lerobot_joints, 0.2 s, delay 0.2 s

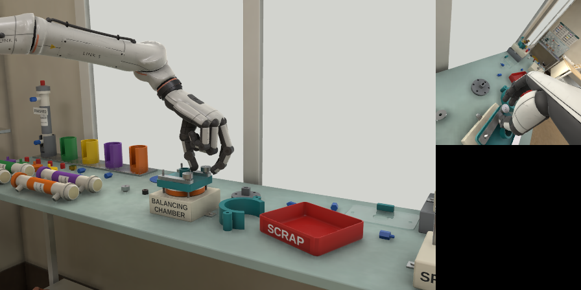R joints 29 16 86 -54 70 48, 572 -398 118, 0 0 -100, 11 -99 0, 37, tips 21 37 177, 34 95 178, 9 96 178, -14 57 93, -30 56 85. Torso joints 267. Camera -391 -882 375, 89 41 -19, 42 -91 -1
{"j1.pos": 29.3, "j2.pos": 16.3, "j3.pos": 85.6, "j4.pos": -54.0, "j5.pos": 70.1, "j6.pos": 48.2, "grip.pos": 27, "thumb_x.pos": 21.0, "thumb_y.pos": 37.4, "thumb_z.pos": 177.0, "index_x.pos": 34.0, "index_y.pos": 95.3, "index_z.pos": 178.2, "middle_x.pos": 8.6, "middle_y.pos": 95.7, "middle_z.pos": 178.5, "ring_x.pos": -13.7, "ring_y.pos": 57.0, "ring_z.pos": 93.4, "little_x.pos": -30.4, "little_y.pos": 55.6, "little_z.pos": 84.8, "t1.pos": 266.8}

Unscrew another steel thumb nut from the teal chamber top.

{"j1.pos": 29.4, "j2.pos": 16.2, "j3.pos": 86.0, "j4.pos": -54.0, "j5.pos": 69.7, "j6.pos": 48.6, "grip.pos": 19, "thumb_x.pos": 21.0, "thumb_y.pos": 43.4, "thumb_z.pos": 176.9, "index_x.pos": 34.0, "index_y.pos": 89.8, "index_z.pos": 178.2, "middle_x.pos": 8.6, "middle_y.pos": 89.7, "middle_z.pos": 178.5, "ring_x.pos": -13.8, "ring_y.pos": 57.5, "ring_z.pos": 93.1, "little_x.pos": -29.9, "little_y.pos": 55.6, "little_z.pos": 84.0, "t1.pos": 266.8}
